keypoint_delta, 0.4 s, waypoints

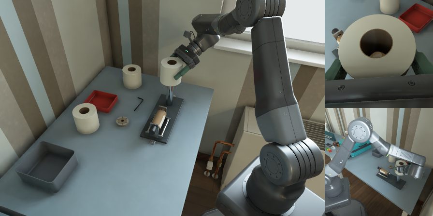R 55 570 869, -72 53 -44, -52 0 85, 89. Camera 1530, 2 67 74, 100 -4 0

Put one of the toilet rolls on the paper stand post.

R500585499498500505503500497
